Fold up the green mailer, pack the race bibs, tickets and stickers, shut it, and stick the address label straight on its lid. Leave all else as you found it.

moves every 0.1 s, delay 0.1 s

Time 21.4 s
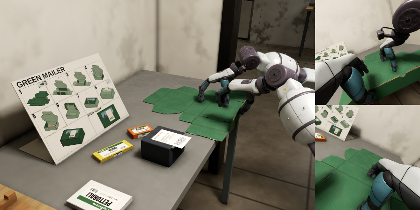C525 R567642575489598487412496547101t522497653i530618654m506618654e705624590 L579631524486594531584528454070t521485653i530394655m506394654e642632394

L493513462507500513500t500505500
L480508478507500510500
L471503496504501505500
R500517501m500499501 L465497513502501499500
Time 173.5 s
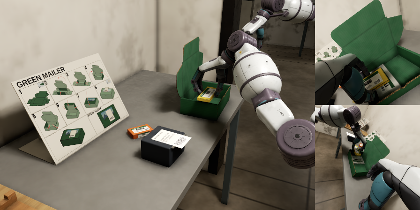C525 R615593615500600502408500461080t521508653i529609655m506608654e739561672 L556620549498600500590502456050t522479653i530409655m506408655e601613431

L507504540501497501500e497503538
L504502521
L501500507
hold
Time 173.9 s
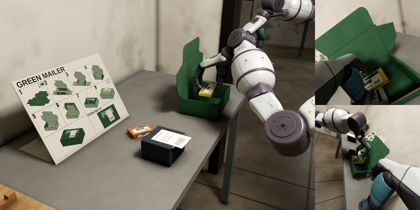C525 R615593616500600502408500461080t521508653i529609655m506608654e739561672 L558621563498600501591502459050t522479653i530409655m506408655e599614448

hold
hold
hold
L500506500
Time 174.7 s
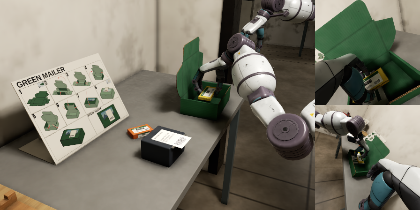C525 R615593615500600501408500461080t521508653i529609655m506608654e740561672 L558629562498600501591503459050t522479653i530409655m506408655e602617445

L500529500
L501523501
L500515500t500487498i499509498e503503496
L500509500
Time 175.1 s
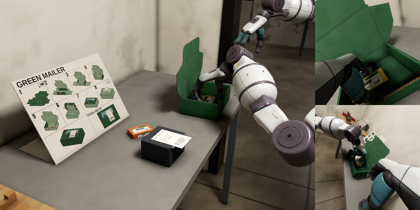C525 R615593615500600502408500461080t521508653i529609655m506608654e740561672 L558638562498600501591503459050t522479653i530409655m506408655e605621444

L500507499
L500504500
hold
hold
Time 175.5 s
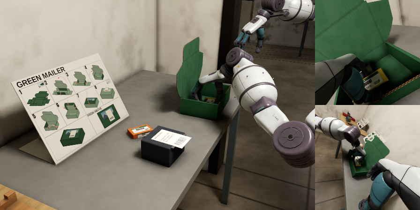C525 R615593615500600502408500461080t521508653i529609655m506608654e740561672 L558640562498600501591502459050t521479653i529409654m506409655e605621443

hold
L500500500
hold
hold
hold
L500500500
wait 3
Lt500491499i500506499m501503499
Lt500497500i500502500m500501500
Lt500501500i500499500m500499500
hold
Lt500501500i500499500m500499500
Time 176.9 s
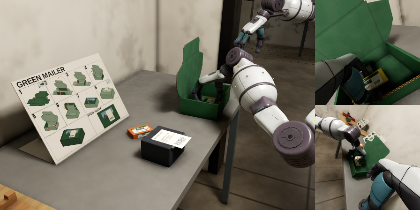C525 R615593615500600501408500461080t521508653i529609655m506608654e740561672 L558640562498600501591503459054t521481653i529407655m506407655e605621443

Lt500501500i500499500m500499500
Lt500503500i500497500m500496500
Lt500506500i500493500m500493500
Li500494500
Lt500505500
hold
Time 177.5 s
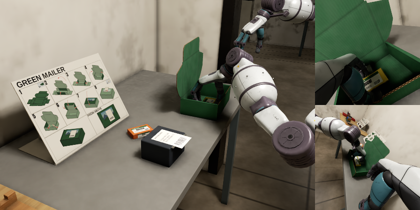C525 R615593615500600502408500461080t521508653i529609655m506608654e740561672 L558640562498600501591503459064t521485653i529401655m506401655e605621443

hold
L500498500t501500500
L501492500
L501482500t500498500
L502472500t500497500
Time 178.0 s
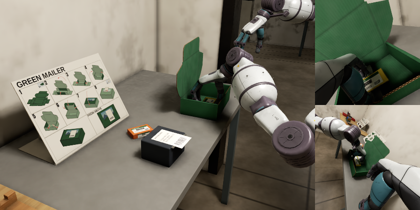C525 R615593615500600501408500461080t521508653i529609655m506608654e740561672 L558637562498600501591503459067t522487653i529400655m506400655e604620444

L502464499t500497500
L503459499e486485507
L503463498
L502477499
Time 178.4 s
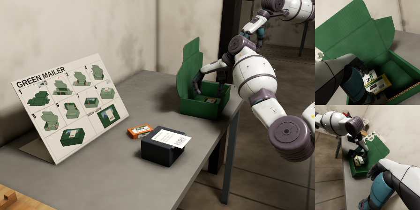C525 R615593615500600501408500461080t521508653i529609655m506608654e739561672 L559623562497600501591503459064t522485653i529400655m506400655e599615446

L501492500
hold
hold
hold
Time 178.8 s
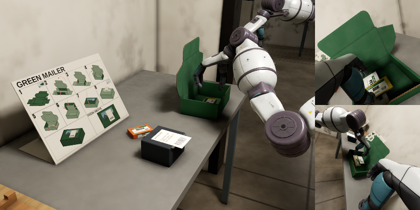C525 R615593615500600501408500461080t521508653i529609655m506608654e739561672 L560619561498600501591503459064t522485653i529400655m506400655e599614447

hold
L500500499
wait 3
L497499484500503500500t500502500i500498500m500498500
L493498467499505500500t500505500i500494500m500494500
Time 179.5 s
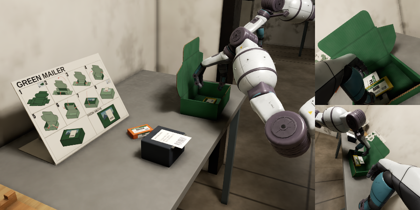C525 R615593615500600501408500461080t521508653i529609655m506608654e740561672 L560619561498600501591503459064t522485653i529400655m506400655e599614445

L488497448499508499500t500508500i500492500m500492500
L486497438500509499500e508488434
L485497432500510499500e511483426
L485496433500511499500
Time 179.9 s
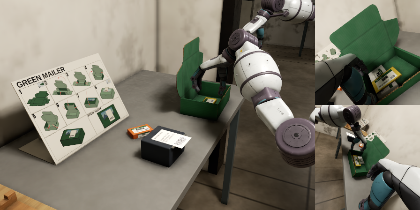C525 R615593615499600501408500461080t521508653i529609655m506608654e740561672 L555618540498600500586502449079t522492653i530393655m506392655e602610420

L479497436499511499500
L470498441499512499500
L455500454500512499500
L443502468500512499500
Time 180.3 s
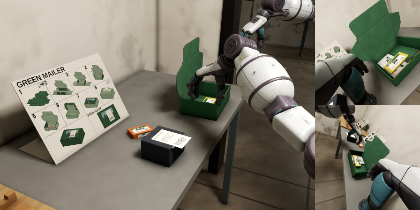C525 R615592615499600501408500461080t521508653i529609655m506608654e740561672 L546617515499600500576501435080t522492653i529392655m506392655e607601398

L435503483500511500500
L433504492500510500500
L433504497501510501500
L432504497501510502500
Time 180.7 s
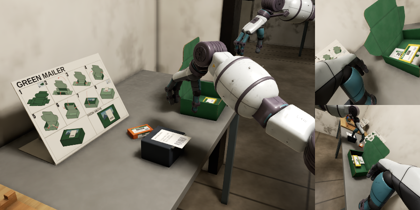C525 R615593615500600502408500461080t521508653i529609655m506608654e739561672 L520618508500600501565501424080t522492653i529392655m506392655e601597404

L432504497500510502500
L434504497500510502500
L445504498500509501500
L459503499500506501500
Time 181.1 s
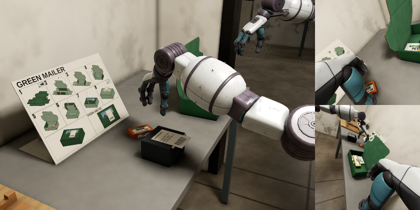C525 R615593615500600502408500461080t521508653i529609655m506608654e739561672 L493619506499600503552502415080t522492653i529392655m506392655e591592420

L477501500
L492500500499501502500
hold
hold
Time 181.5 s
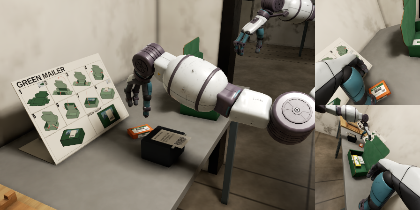C525 R615593615500600502408500461080t521508653i529609655m506608654e739561672 L484620506499600503549503413080t522492653i529392655m506392655e588589425

L500511500
L500523500500501500500
L500535500
L499539499500501500500
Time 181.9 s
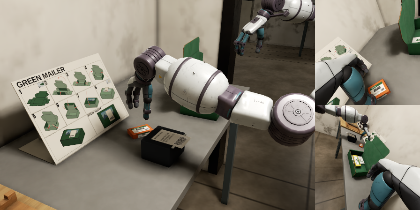C525 R615593615500600501408500461080t521508653i529609655m506608654e740561672 L484626506498600502548503412080t522492653i529392655m506392655e590593425

L500538499500501500500
L500532500e504508501
L500524500e503506501
L500520500
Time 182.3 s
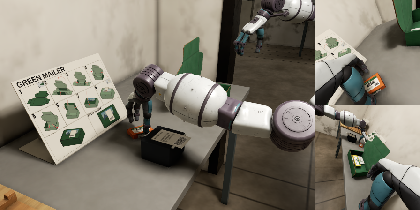C525 R615593615500600502408500461080t521508653i529609655m506608654e739561672 L484639506499600503547503412080t522492653i529392655m506392655e591596426

L501515500
L500509500
hold
L500504500t499500500
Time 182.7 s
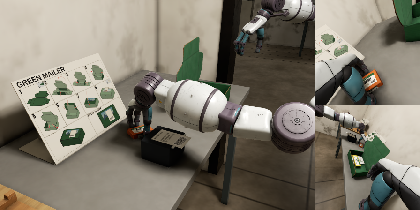C525 R615592615499600502408500461080t521508653i529609655m506608654e740561672 L484644506499600502547503412080t522493653i529392655m506392655e592598427

hold
hold
L500502499t500494501i500503500m500504500
L500500499t500490500i500506500m500507500
Lt500487500i500510500m500510500
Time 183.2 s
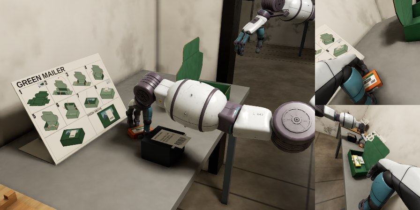C525 R615593615500600501408500461080t521508653i529609655m506608654e740561672 L484644506499600502547502412078t521492653i529394655m506394655e592598427

Lt500489500i500511500m500511500
Lt500490500i500511500m500511500
Lt500490500i500511500m500511500
Lt500491500i500511500m500511500
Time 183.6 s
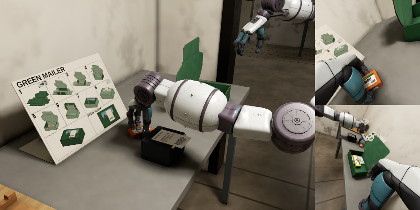C525 R615592615500600502408500461080t521508653i529609655m506608654e740561672 L484644505499600502547503412054t521480653i529406655m506406655e592598427

Lt500499499i500501499m500500499
Lt501493499i500502499m500500499
Lt501487498i500505498m500501498
hold
Lt501486499i500509499m500506499
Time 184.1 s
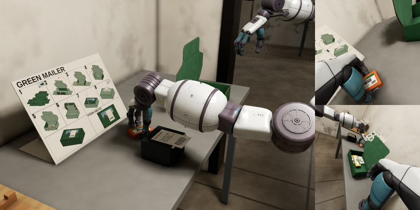C525 R615592615500600502408500461080t521508653i529609655m506608654e739561672 L484644505499600502547503412052t521480653i529408654m505408654e592598427

Lt501486498
hold
L500500500
L500495500
L500488500
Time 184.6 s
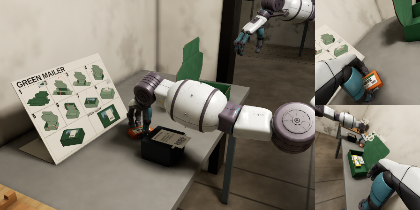C525 R615593615500600501408500461080t521508653i529609655m506608654e740561672 L484644506499600502547503412051t521480653i530408655m505409655e592598427

L499474500
L502463500
L512455501500498500500
L526457502500496500500
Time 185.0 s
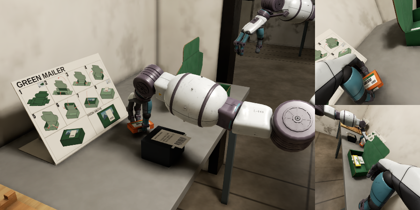C525 R615593615500600501408500461080t521508653i529609655m506608654e740561672 L485633506498600502547503412051t522480653i530408655m505408655e591594424

L544469502500493499500e514501463
L559483503500491499500
L567492503500489499500
L568492504500489498500
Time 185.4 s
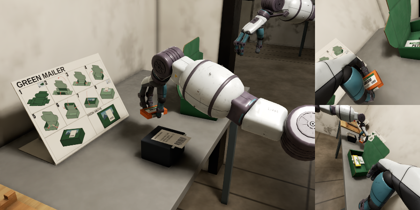C525 R615593615500600501408500461080t521508653i529609655m506608654e740561672 L504622507498600501556502418051t522479653i530408655m505408655e598596408

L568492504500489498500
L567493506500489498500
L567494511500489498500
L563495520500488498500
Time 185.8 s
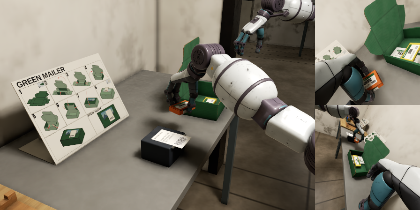C525 R615593615500600501408500461080t521508653i529609655m506608654e740561672 L531618509498600501569502428051t522479653i530408655m505408655e607599397

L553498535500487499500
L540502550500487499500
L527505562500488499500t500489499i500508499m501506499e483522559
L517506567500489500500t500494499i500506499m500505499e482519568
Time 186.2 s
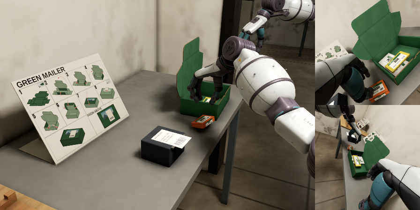C525 R615592615500600502408500461080t521508653i529609655m506608654e739561672 L549617521498600501580502440034t522468651i529416654m505413654e606605404

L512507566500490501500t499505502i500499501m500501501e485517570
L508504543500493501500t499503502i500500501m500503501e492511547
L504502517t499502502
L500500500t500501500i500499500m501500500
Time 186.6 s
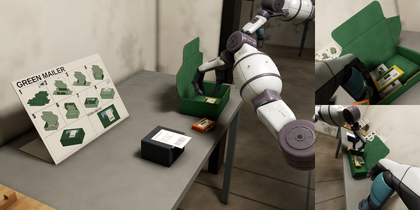C525 R615593616500600501408500461080t521508653i529609655m506608654e739561672 L555620546498600500588502452031t521468653i529418654m506417654e600612429

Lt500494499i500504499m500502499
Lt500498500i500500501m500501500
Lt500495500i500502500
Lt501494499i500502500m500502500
